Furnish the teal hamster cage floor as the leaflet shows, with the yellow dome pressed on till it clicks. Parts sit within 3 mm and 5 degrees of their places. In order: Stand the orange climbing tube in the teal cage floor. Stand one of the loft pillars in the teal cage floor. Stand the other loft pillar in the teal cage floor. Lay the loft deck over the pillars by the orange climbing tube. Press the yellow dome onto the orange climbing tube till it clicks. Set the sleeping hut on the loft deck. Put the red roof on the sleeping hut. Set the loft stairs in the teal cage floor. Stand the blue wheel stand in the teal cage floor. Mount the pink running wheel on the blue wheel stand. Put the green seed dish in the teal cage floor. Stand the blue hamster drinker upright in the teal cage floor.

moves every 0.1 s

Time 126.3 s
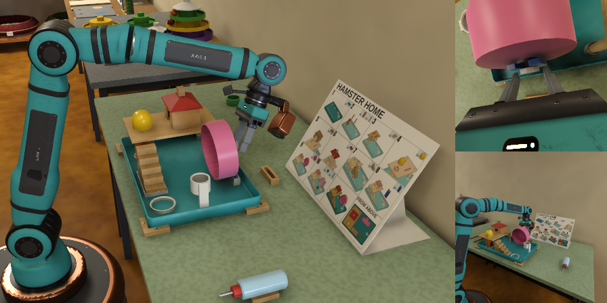C529 R506661540465589471467517593048

R498473511502499498503
R498471529504498496500
R497478550507496493503
R497489565509495491500
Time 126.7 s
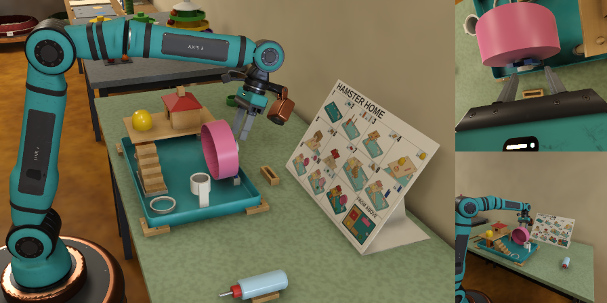C529 R506653547469591473465515593054

R496501573511495490503
R496509576512495490500
R496512577512494489503
R497513577512494489500
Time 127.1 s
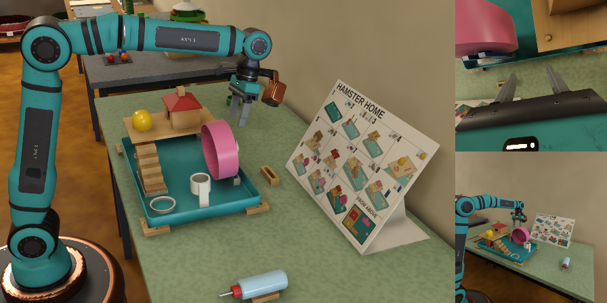C529 R505655571480597483461508592060

R496513577512494488503
R497514577512494488500
R496514577511494488503
R497514576511494488500
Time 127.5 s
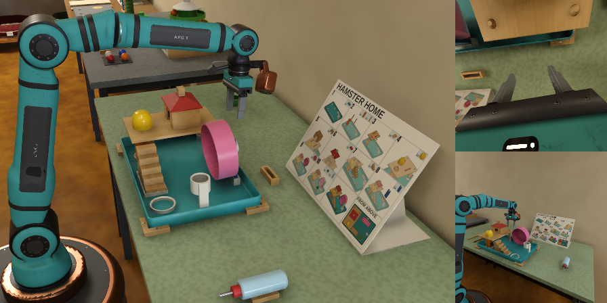C529 R504659596494600494455503589066

R496515577511494488503
R497514577511494488500
R497514577510494488503
R497514577510494487500
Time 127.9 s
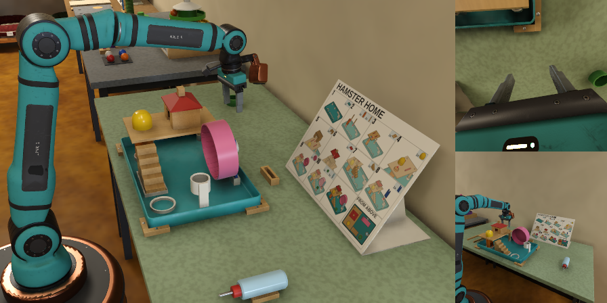C529 R503664620506600505449499586072

R497514576510495487503
R497513576510494487500
R497512576510494487503
R497512576510494487500
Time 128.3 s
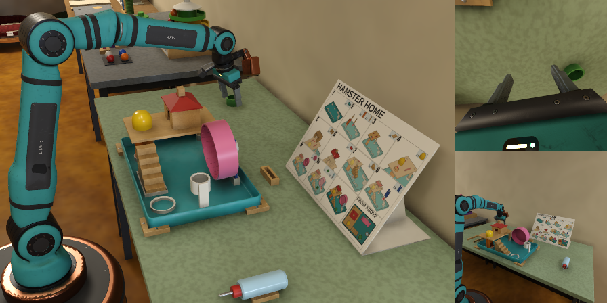C529 R502668645519597516443498582078

R497512575509494487500
R497512572509495487500
R497511563507495488504
R497508550506496491500
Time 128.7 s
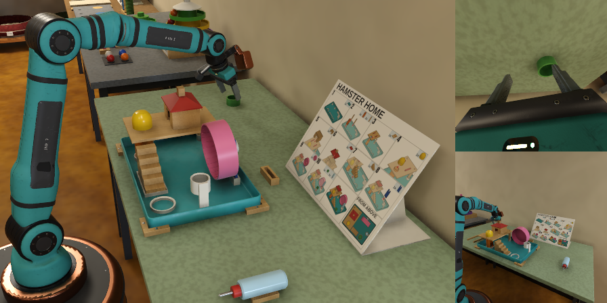C529 R501672668531591526438499579082

R498505535504497493500
R499503521
R499501511
R499500504501500499500
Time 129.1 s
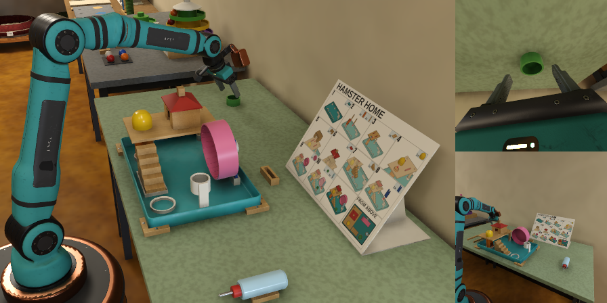C529 R500674677536589530436500577082

R500499501501500499500
hold
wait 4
R500499499
R500499498
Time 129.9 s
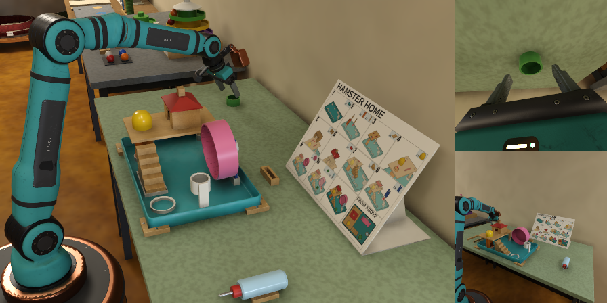C529 R500674678536588530436500577082

hold
hold
hold
hold
R503507503
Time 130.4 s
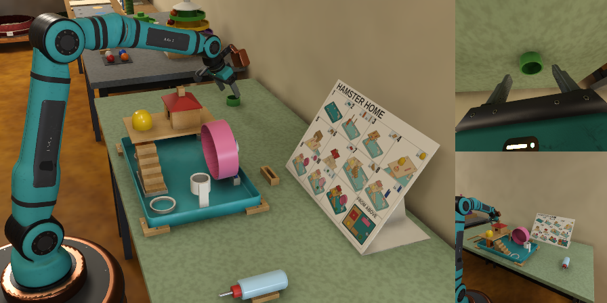C529 R500674678536588530436500577082

R507516505
R510522508
R510522507
R507515505
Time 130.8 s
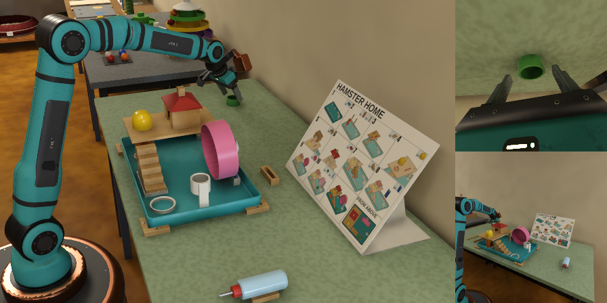C529 R503680680536588530436500577082

R504509503
R501504501
hold
hold
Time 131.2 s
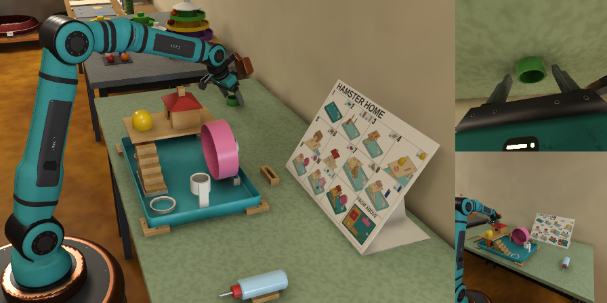C529 R504683681536588530436500577082

R499499499500500500461
hold
hold
hold
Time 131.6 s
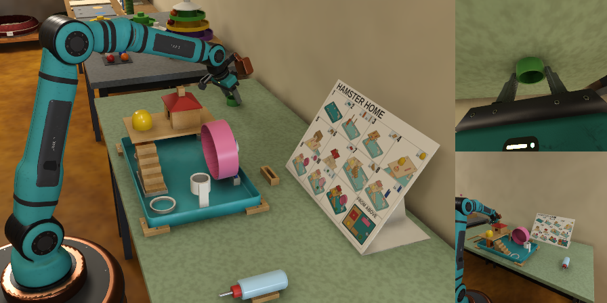C529 R504683681536588530436500577055

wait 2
R500487499
R500474498
R499455495
R498442489500501500500
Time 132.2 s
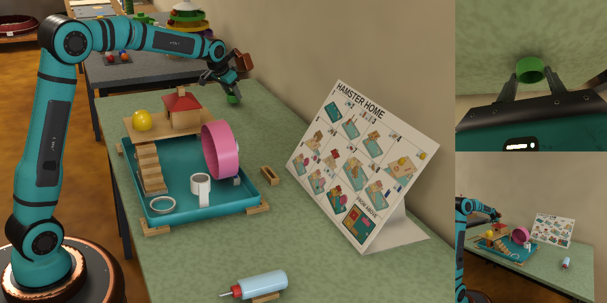C529 R504677680536588530436500577055

R497436480500502501500
R496435469500504501500
R495442457500506501500
R494448448500507501500
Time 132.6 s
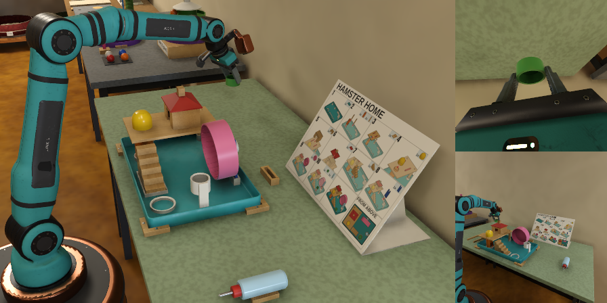C529 R503657672536588529439499579055

R493459439499508501500
R492468434499509501500
R492476429499510501500
R491481428499510501500
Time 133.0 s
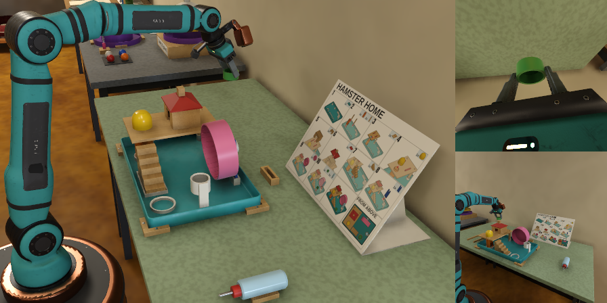C529 R501646652538589525447499585055

R491484426499510501500
R490485426499510501500
R490486426499510501500
R489486426499510501500
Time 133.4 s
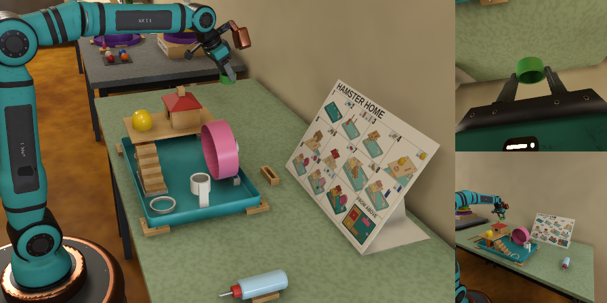C529 R499641628539590521456498590055

R487486427498510501500
R485486427498511501500
R484485428499511500500
R483486428499511500500
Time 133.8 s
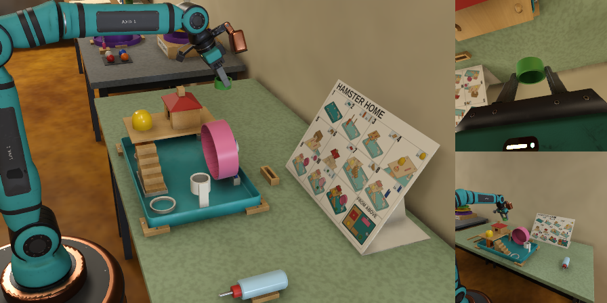C529 R495637605541590515467499594055

R481486428499510500500
R479486428499510500500
R478485429499510500500
R476485429499511499500
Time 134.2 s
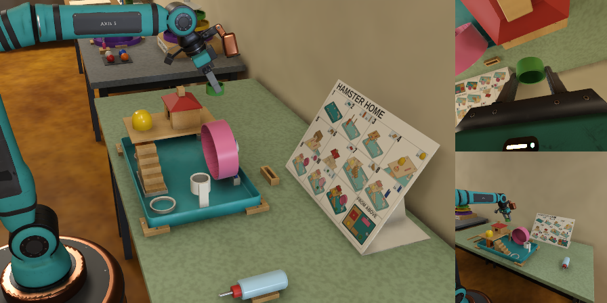C529 R489633582542590511478499597055

R475485430499511499500
R473486431499511499500
R471486431499510499500
R470486432499510499500
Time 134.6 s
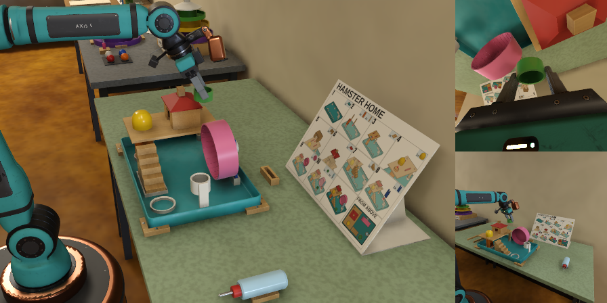C529 R482628559544590506489499599055

R469486432499510499500
R469486433499511499500
R468488432499511499500
R468493433499510499500
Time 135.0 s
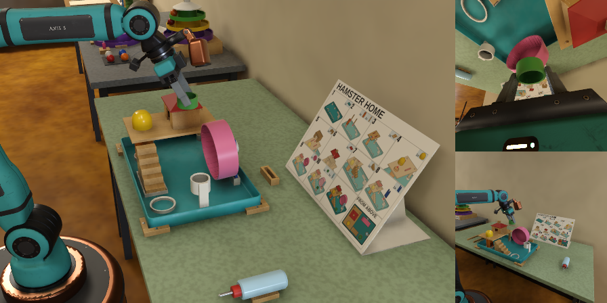C529 R472624538545589500501499600055

R469506434499510499500
R471520438499509499500
R475536445499508499500
R479549455499507499500
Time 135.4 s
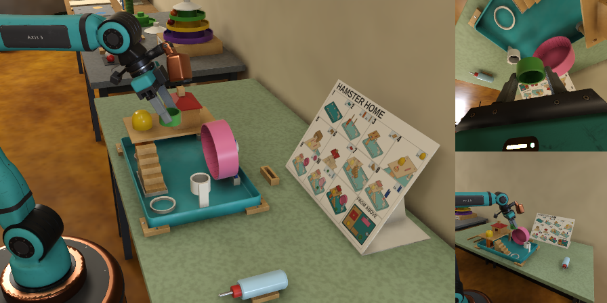C529 R463629518546589496510499599055

R483560465499506499500
R487567473
R491570481499503500500
R493572486
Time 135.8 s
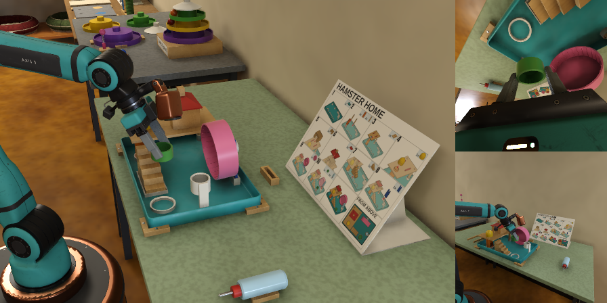C529 R459649508547588493516499599055

R495569491500502500500
R496565494
R498553497
R498540499
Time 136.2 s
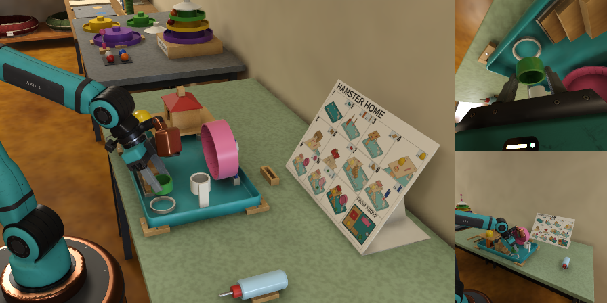C529 R458670505547588492517499598055

R499525499
R499514499
hold
R499502500
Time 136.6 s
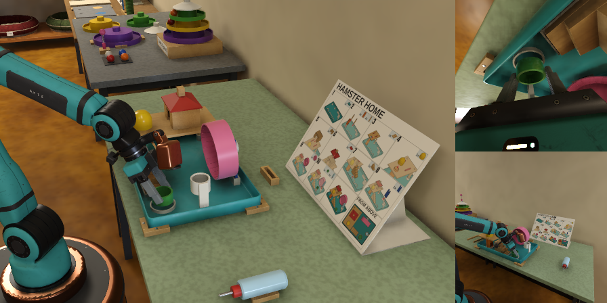C529 R458677505547588492517499598055

R499500500
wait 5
R499499500
hold
hold
R499500499
R499501499
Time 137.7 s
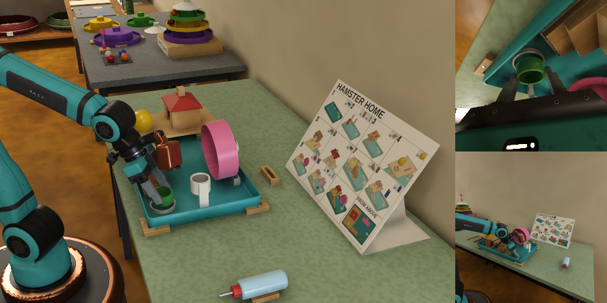C529 R458678505547588492517499598055

R498502499499500499500
R499503499
R499504499
R499505499500500500500
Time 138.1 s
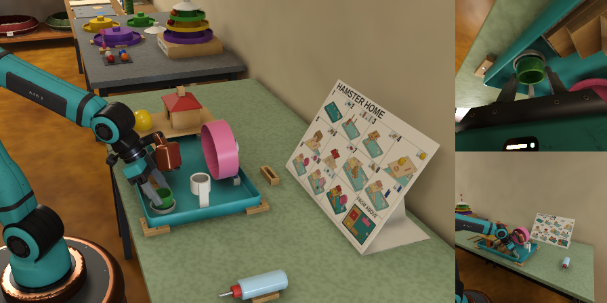C529 R457679505547588492517500598055

R499505500
R499505500
R499505500
R499505499
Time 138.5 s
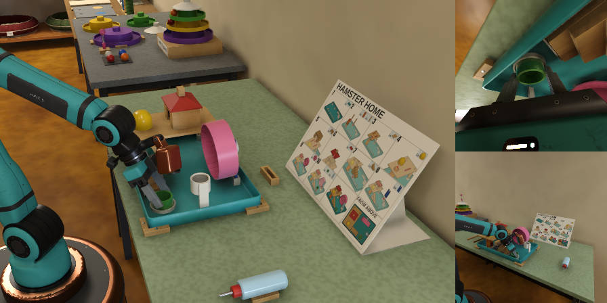C529 R457681505547588492517500598055

R499504499
hold
R499502500
hold
hold
R499499499
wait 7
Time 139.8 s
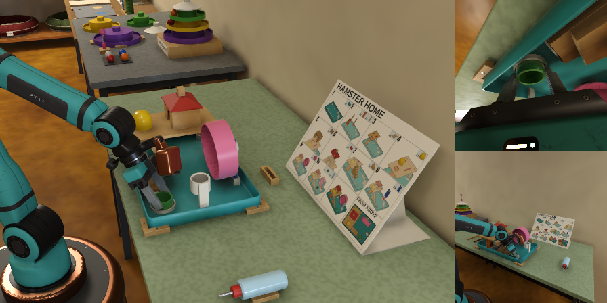C529 R457682505547588492517500598055

R499499500500500500514
hold
hold
hold
R500497499
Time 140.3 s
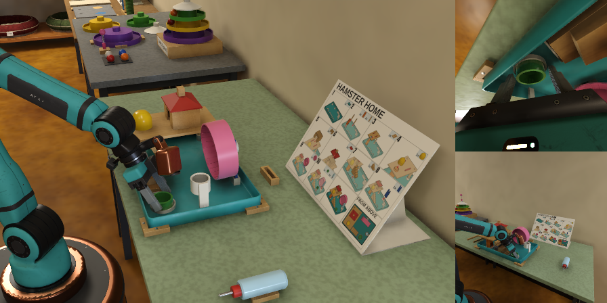C529 R457681505547588492517500598069

R500489499
R501480497
R506471485498498503500
R513468470497497507500
